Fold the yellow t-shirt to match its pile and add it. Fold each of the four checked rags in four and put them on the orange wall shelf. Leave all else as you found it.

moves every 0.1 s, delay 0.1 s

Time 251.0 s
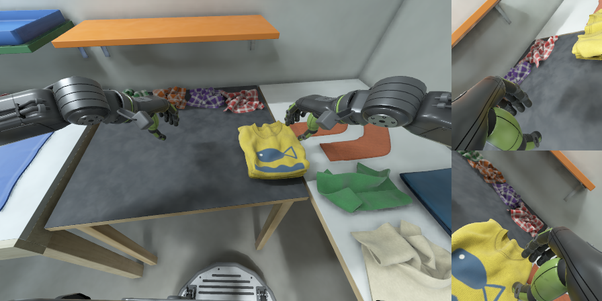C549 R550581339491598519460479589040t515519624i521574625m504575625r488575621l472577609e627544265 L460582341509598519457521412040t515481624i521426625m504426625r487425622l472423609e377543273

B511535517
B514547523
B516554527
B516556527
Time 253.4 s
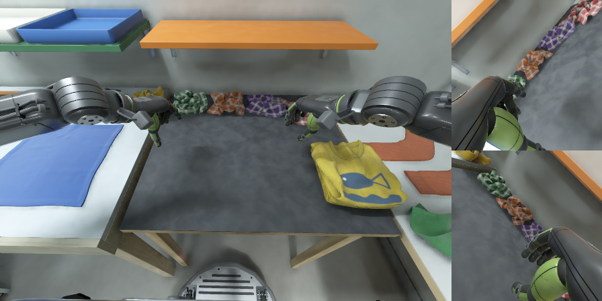C549 R550581339491598519460479589040t515519624i521574625m504575625r488575621l472577609e628544264 L460583341509598519457521412068t515509624i516397624m506456582r489460576l479463573e378543272

Li500499500m500501495l500499493
Lr500500498l500499497
Lr500500498
Rt500499500i500503500m500498500 Lr500500498
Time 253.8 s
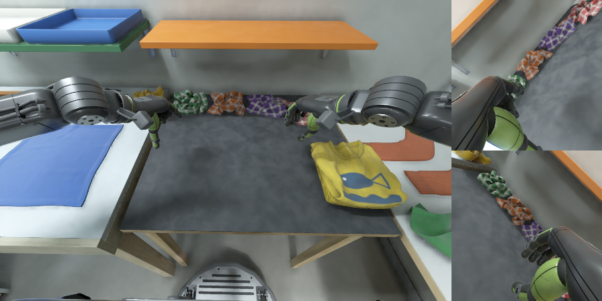C549 R550581339491598519460479589040t515519624i521574625m504575625r488575621l472577609e628544264 L460583341509598519457521412072t515512623i515394624m506457575r490460568l478461560e378543272

Rt500492502i499511502m500488494r500493498l501498500 Lr500500498
Rt500482502i496522501m501473475r501474484l503482495
Rt501478500i495523499m501472463r502466463l506468481
Rt500479497i495519496m503484463r502476455l506466460
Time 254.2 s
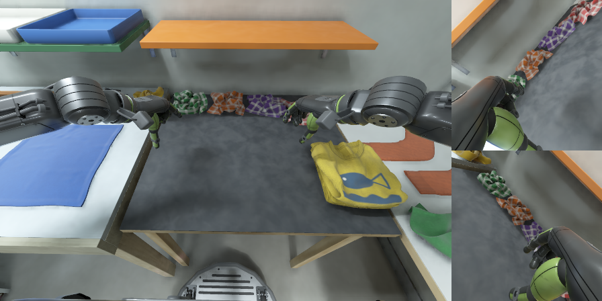C549 R550581339491598519460479589054t515503626i518595627m505548601r489549604l476558603e628544264 L460583341509598519457521412072t515512623i515395624m506457575r490460567l478461560e378543272

Rt500485497m501495477r501490466l503481458 Lr500499499
Ri499505498m500500488l501495475
Rm500499494r500500496l500500492
Rm500500496r500500498l501500498
